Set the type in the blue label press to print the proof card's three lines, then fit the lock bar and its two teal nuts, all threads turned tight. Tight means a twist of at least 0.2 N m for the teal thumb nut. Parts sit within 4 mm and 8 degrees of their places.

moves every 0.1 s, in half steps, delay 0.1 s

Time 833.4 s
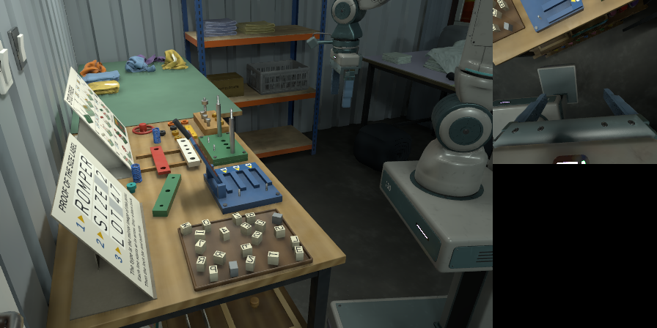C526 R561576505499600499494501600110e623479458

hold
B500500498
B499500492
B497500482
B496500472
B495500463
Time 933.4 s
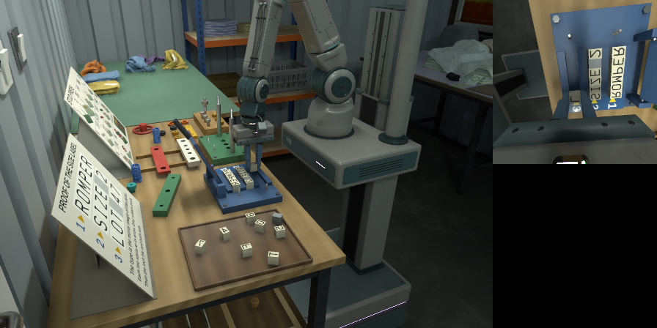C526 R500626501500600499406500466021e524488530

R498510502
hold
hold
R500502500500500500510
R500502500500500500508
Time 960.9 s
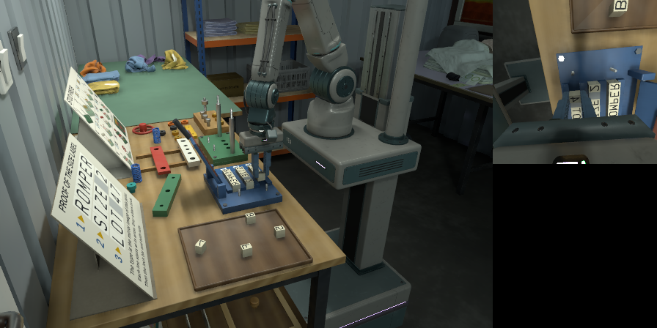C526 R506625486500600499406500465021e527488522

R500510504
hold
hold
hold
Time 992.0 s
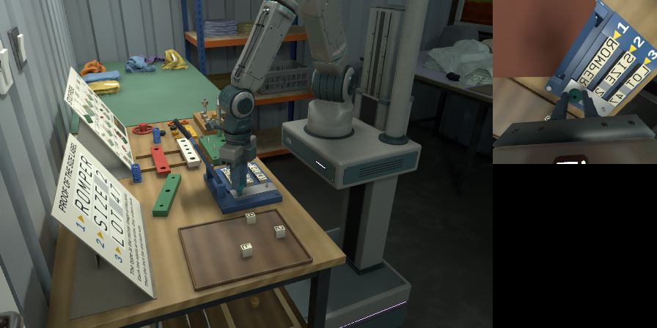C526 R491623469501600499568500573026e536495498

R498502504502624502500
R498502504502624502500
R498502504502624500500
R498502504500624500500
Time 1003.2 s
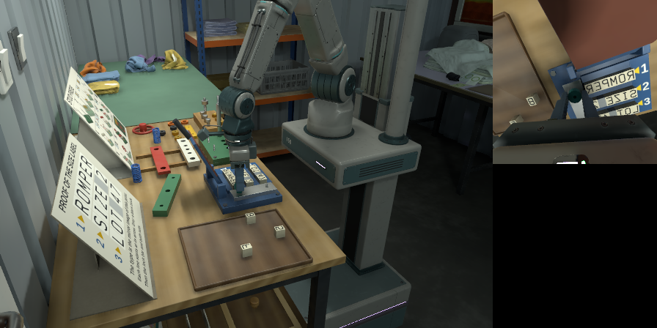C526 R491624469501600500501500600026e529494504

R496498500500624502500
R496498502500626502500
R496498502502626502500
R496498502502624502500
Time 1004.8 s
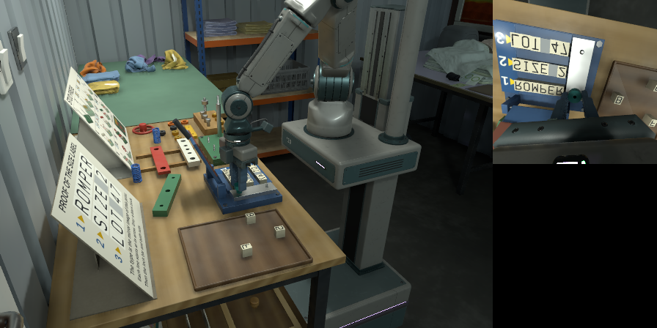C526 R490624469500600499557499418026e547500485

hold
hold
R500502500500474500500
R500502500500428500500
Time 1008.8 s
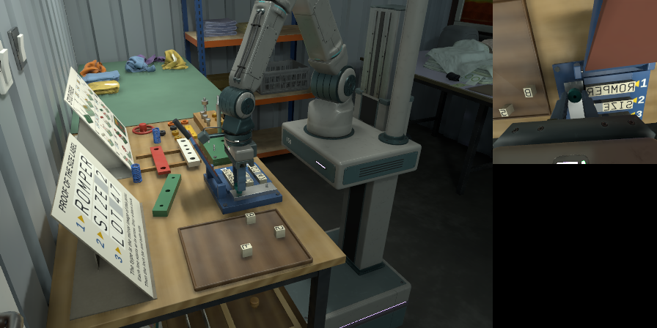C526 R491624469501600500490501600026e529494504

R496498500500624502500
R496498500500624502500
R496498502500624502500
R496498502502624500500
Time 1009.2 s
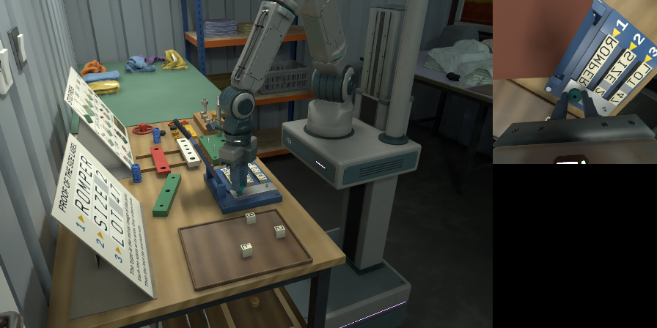C526 R491624469501600499570500571026e534495499

R496498502502624500500
R496498502502624502500
R496498504502624502500
R498498504500624502500
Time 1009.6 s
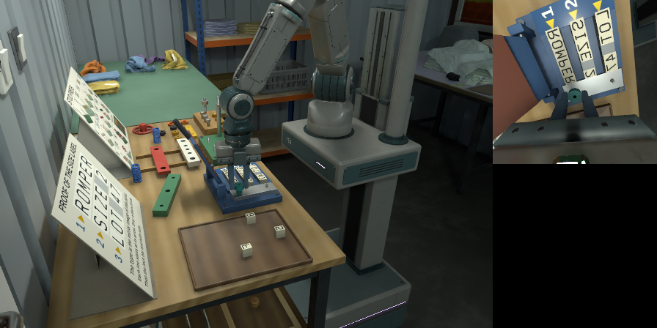C526 R491624469501600500600499502026e539496494

R498498504500622502500
R498496502500622500500
R498498500502596500500
R496498500500550502500
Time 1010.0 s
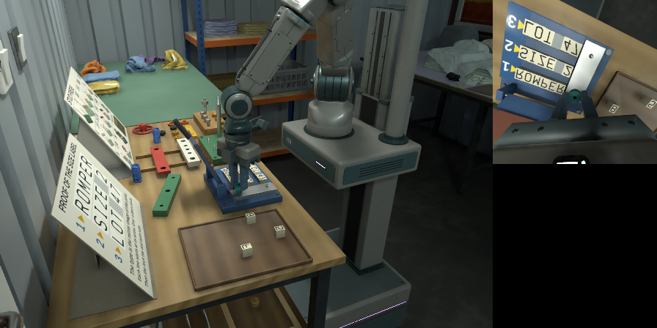C526 R491624469501600499567499426024e545499487

R496498500500516502500
hold
hold
R498498500500502502510
R498498500500502502509
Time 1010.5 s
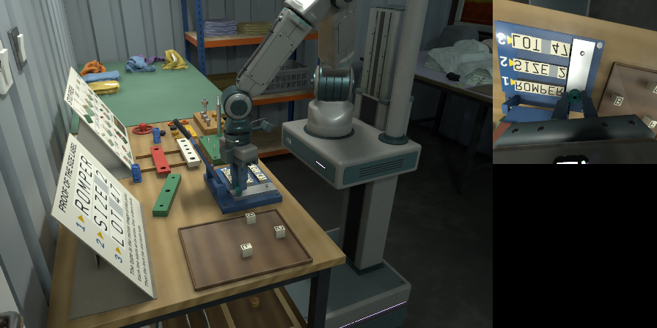C526 R491624469501600499558499418024e547500485

R498498500
hold
R500500500500474500500
R500500502500430498500
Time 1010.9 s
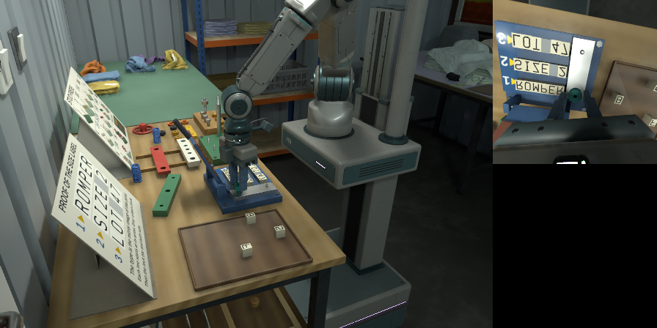C526 R490624469500600499557500418033e547500485

R500500502500398498500
R498500500500386500500
R500500500500386500500
R500500500500386500500
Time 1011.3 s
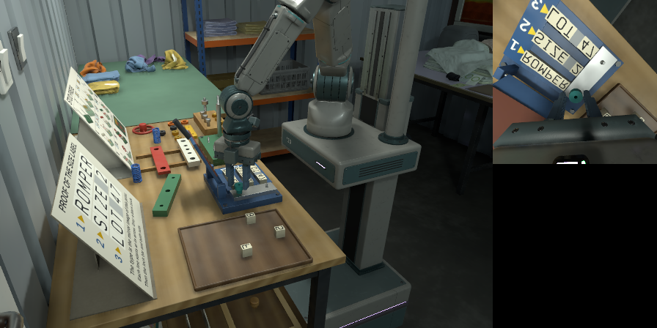C526 R490624469501600500594499467033e542498490

R500500500500386500500
R500500500500384500500
R500498500500410500467
R500498500500454498500
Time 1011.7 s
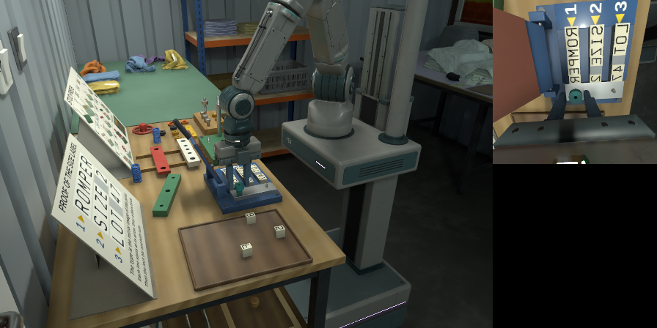C526 R490624469500600500588500547033e537496496

hold
hold
R498500500498524500500
R498498500500570500500
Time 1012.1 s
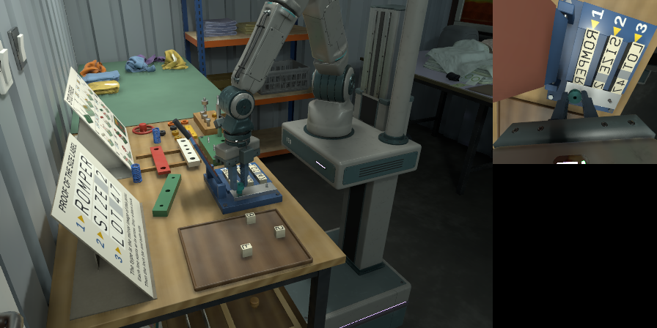C526 R491624469501600500577500564024e535495498

R500498500500606500500
R500498498500618502500
R498498500500620502500
R498500500500620500500
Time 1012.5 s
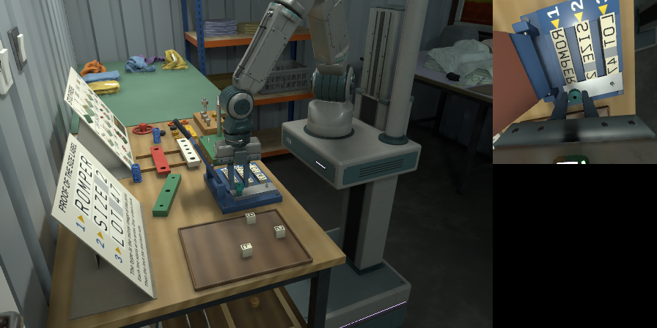C526 R491624469501600499600499509027e539496494

R498500500500618500500
R498500500500618502500
R498500500500594500500
R500500500500548500500
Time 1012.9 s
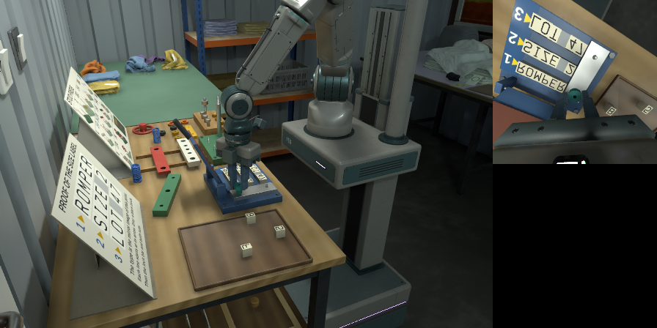C526 R491624469500600499573499432027e546499487

hold
R500500502
hold
hold
R500500502502500500510
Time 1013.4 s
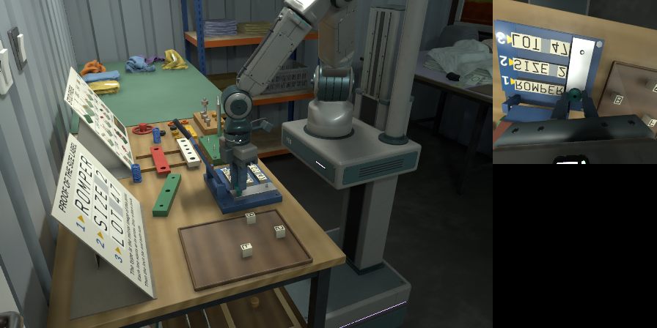C526 R490624469500600499557499418026e547500486

R500500502502500500507
hold
R500500502500500500500
hold
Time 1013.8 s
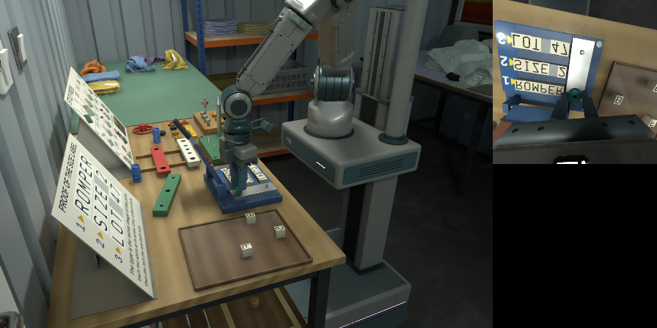C526 R490624469500600500557499418031e547500485

hold
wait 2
R500500500500454500500
R500500500500408500500
R498500500500386500500
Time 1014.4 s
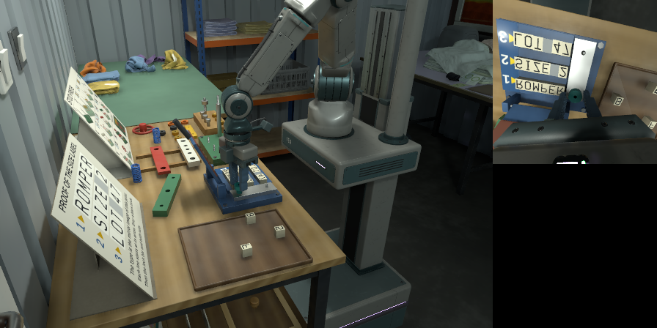C526 R491624469500600500573499432033e545499488

R498500500500386500500
R500500500500384500500
R500498500500384500500
R500498500500386498500
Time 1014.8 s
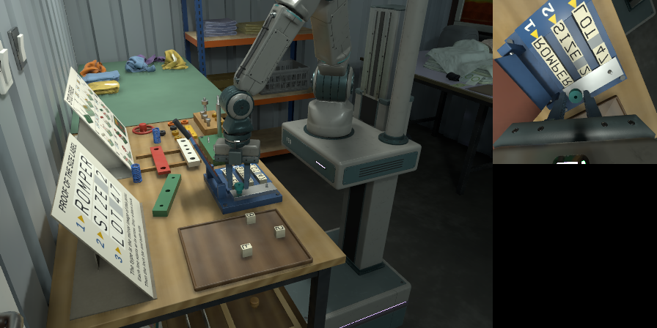C526 R490624469500600500600500498033e540497493

R500500500500394498467
R500500500500432500500
R498500500498472500500
hold
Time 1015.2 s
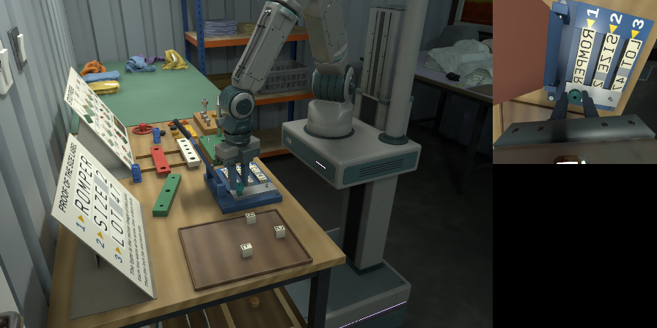C526 R491624469500600500577500564026e535495498

R498500500500506500500
R498500500500546500500
R498500500500590500500
R500500498500612502500
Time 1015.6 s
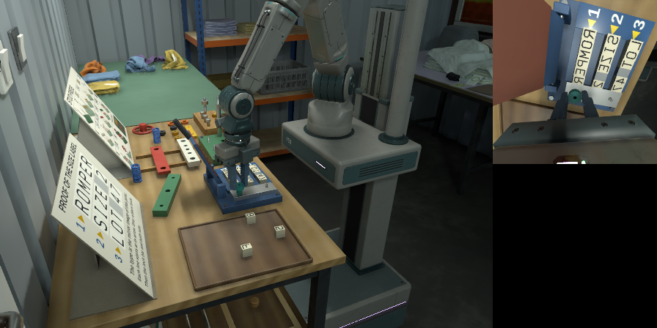C526 R490624469501600500584500555026e536495497

R500500496500616502500
R498500498500620500500
R498500500500620500500
R498500500500620500500
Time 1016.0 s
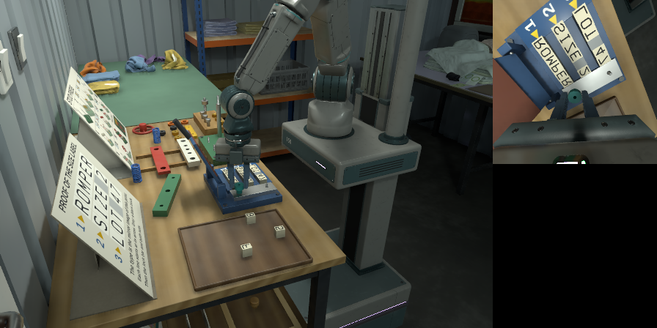C526 R491624469501600499598499478026e542497491

R498500500500612502500
R498500500500572502500
R498500500500528500500
R500500502500506500500
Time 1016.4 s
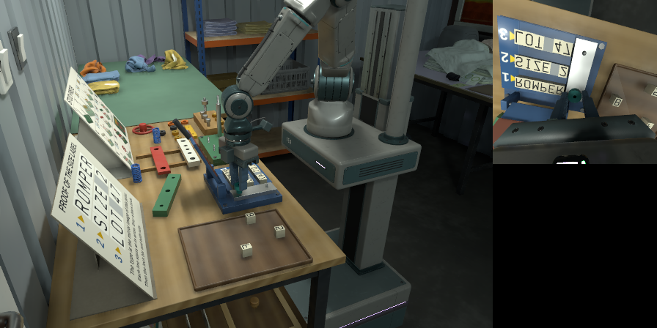C526 R491624469500600499559499419026e547500486

R500500502
hold
R500500502502500500510
R500500502502500500507
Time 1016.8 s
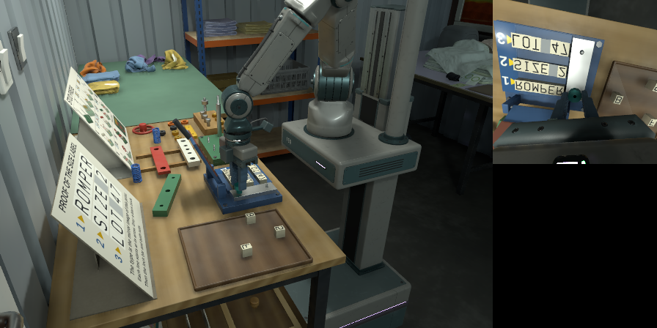C526 R490624469500600499557499418026e547500486

R500500500
hold
hold
hold
R500500500500452500500
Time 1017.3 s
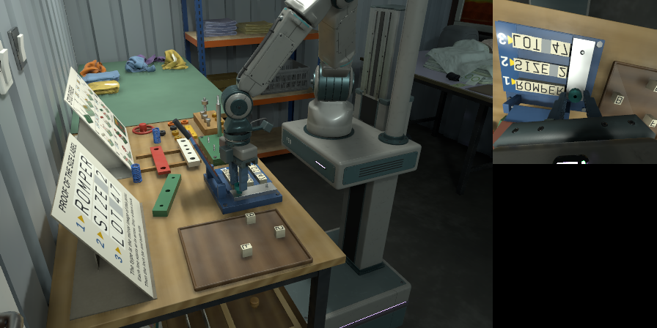C526 R490624469500600500557500418033e548500485

R500500500500402500500
R500500502500380498500
R500500500500380498500
R500500500498380500500
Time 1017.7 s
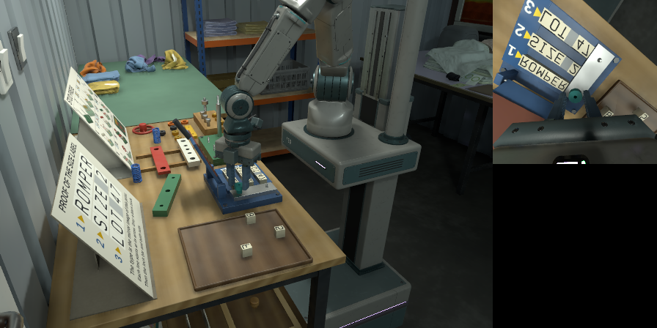C526 R491624469501600500595499470033e542497491

R498498500498378500500
R500498502500378500500
R500500500500380500500
R500502500500380500500
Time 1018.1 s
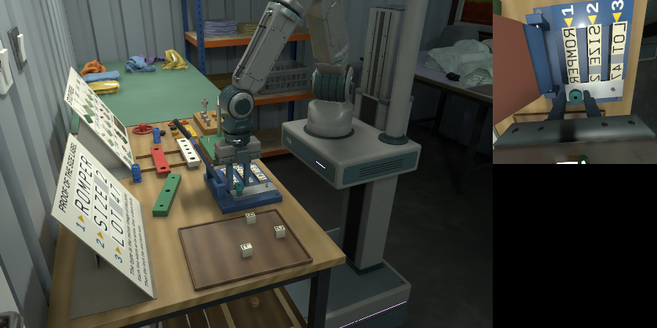C526 R490624469500600500590500545033e537495496

R500500500500380500500
R500500500500378498500
R500500500500378498500
R500500500500380500500
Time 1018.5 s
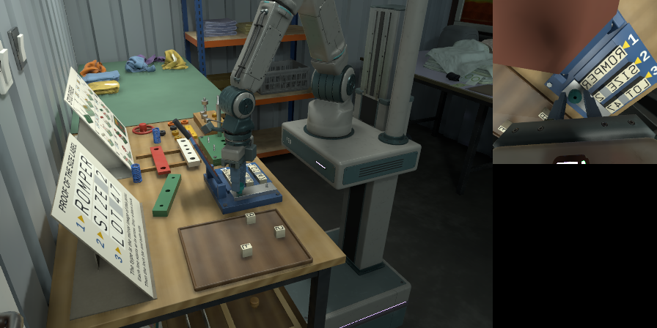C526 R490624469500600499512500599033e529494503

R500500500500380500500
R500500500500380500500
R500500502500380500500
R500500502500380500500
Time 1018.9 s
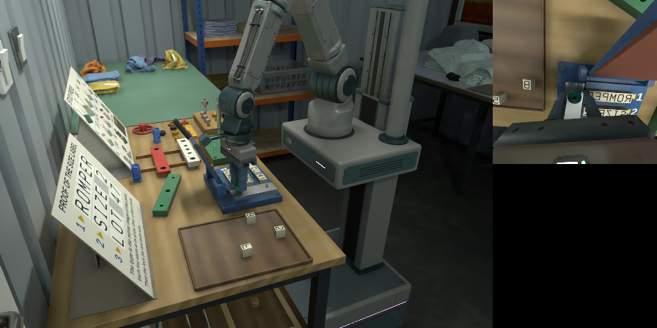C526 R490624469500600499432501574033e524494509

R500500500500378500500
R500500500500378500500
R500500500500380500500
R500500500500380500500
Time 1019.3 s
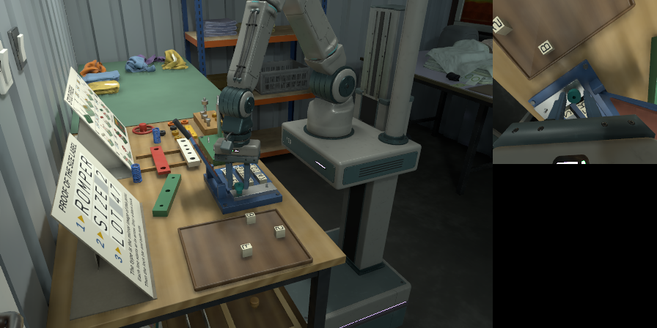C526 R490624469500600500400500506033e520495513

R500500500500388500467
R500500500500428500500
R500500500500472500500
hold
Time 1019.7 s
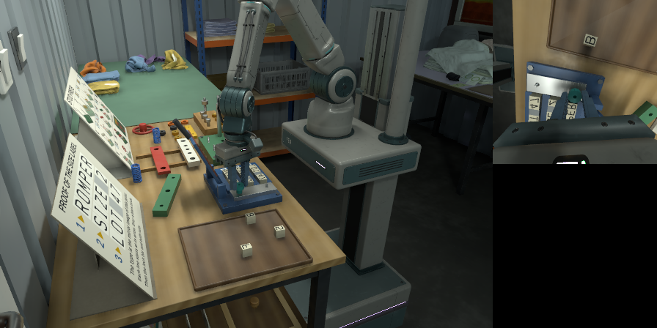C526 R491624470501600500422500438026e514496518

R498500500500508500500
R498500500500548500500
R500500500500592500500
R500500498500618502500
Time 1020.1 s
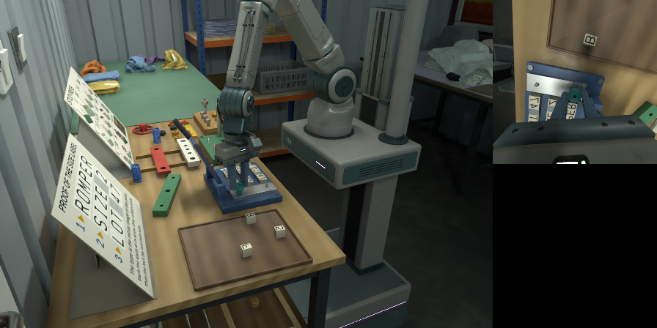C526 R490624470501600500416501446026e515496517

R498500498500624500500
R498500498500626500500
R498500500500624500500
R498498500500624502500
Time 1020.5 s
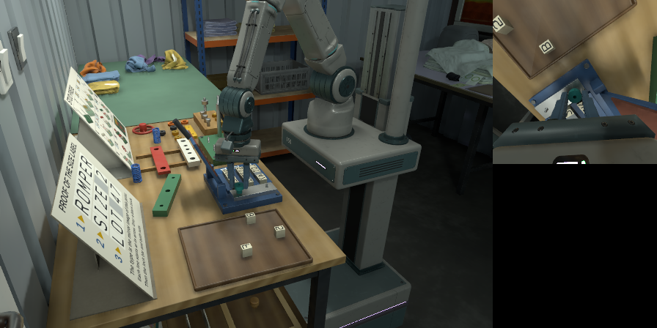C526 R491624469501600500407501537025e522494510

R498498500500624500500
R498500500500624500500
R498500502500624500500
R500500502500624500500
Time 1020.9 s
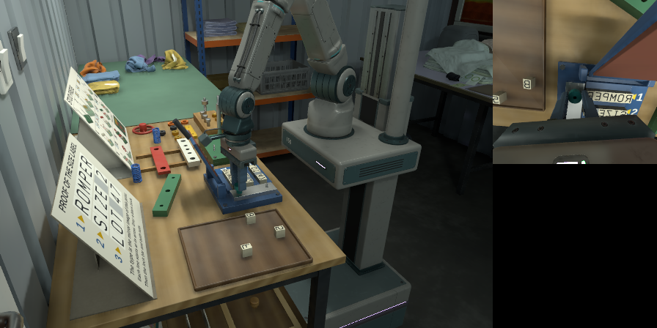C526 R490624469500600499469501595025e528494505

R500500500500624500500
R500500500500624500500
R500500500500622500500
R500500500500622500500
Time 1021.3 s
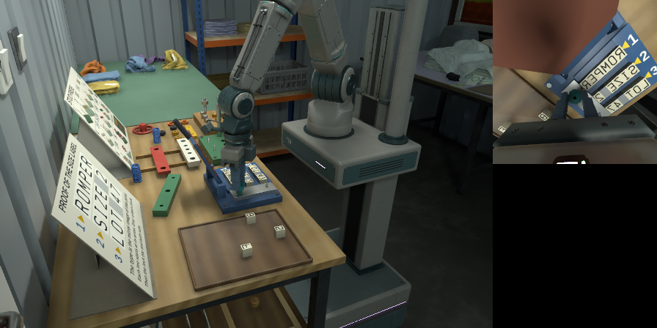C526 R490624469500600500545500589025e532495501

R500500500500622500500
R500500498500622500500
R498500498500622500500
R498500500500624500500
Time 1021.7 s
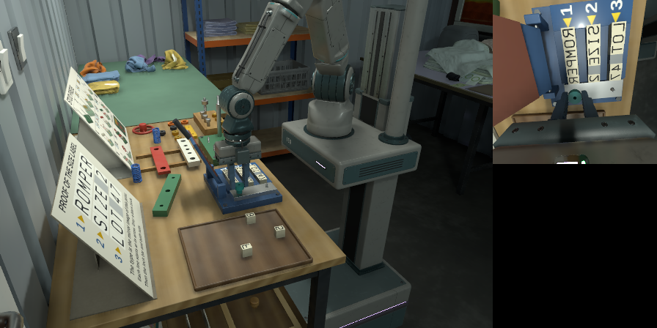C526 R491624469501600499597499524026e538496495

R498500500500624502500
R498500500502622502500
R498500500502614500500
R498500500500574500500
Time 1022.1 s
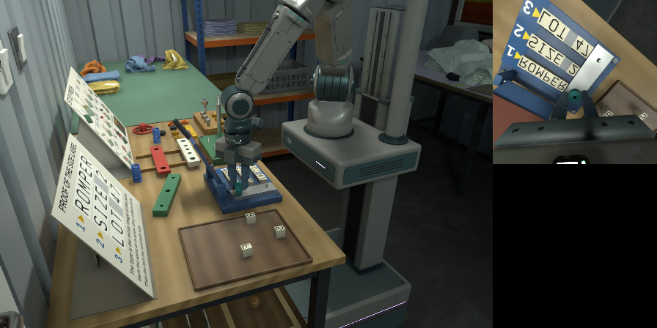C526 R491624469500600499581499441026e545499488

R498500500500530500500
hold
hold
R500500502500500502510
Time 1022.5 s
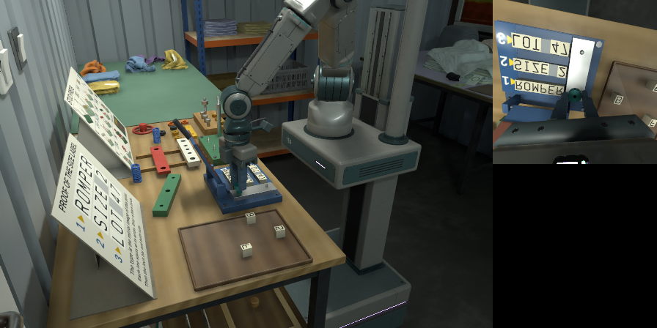C526 R490624469501600499557499418026e547500485

R500500502500500502507
hold
hold
R500500500
hold
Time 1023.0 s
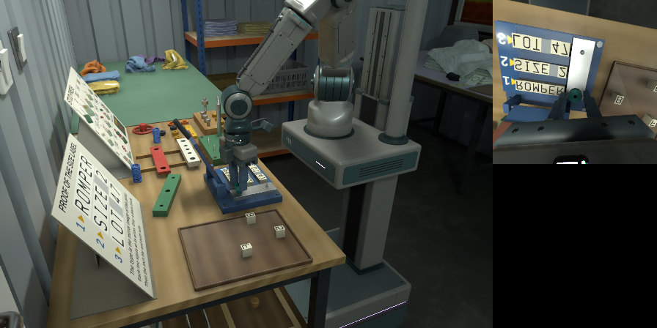C526 R490624469500600499557500418033e547500486

hold
R500500500500462500500
R500500500500422500500
R500500502500404500500
R500500500500410500467
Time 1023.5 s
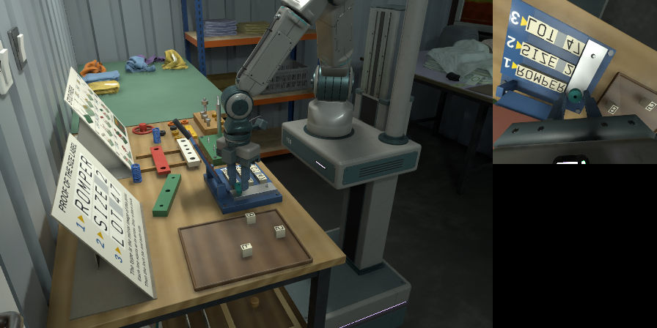C526 R490624469500600500587500450033e544498489

R500500500500442500500
R498498500500476500500
hold
R498498502500502500500
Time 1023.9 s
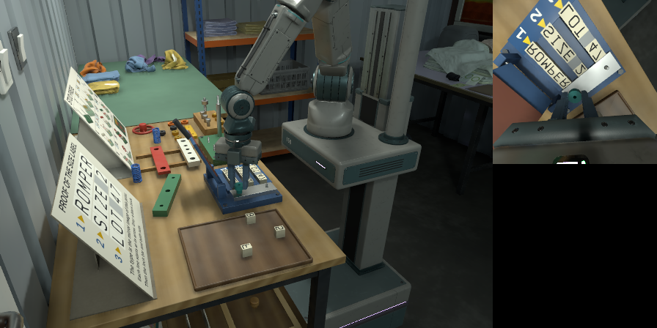C526 R491624469500600500597500474025e542497491

R498498502500516500500
R498498500500532500500
R498498500500540500500
R498498500500538500500
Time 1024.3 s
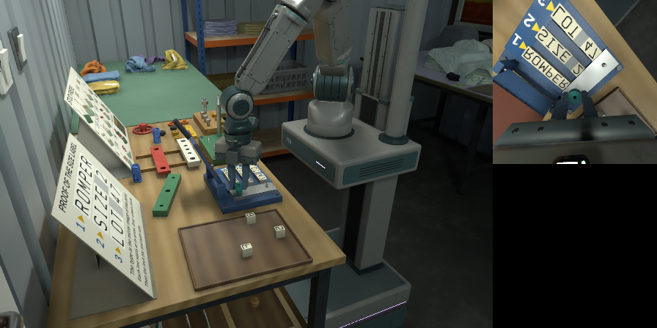C526 R491624469500600500592499462025e543498490

R498498500500526500500
hold
hold
R498498502500504502510
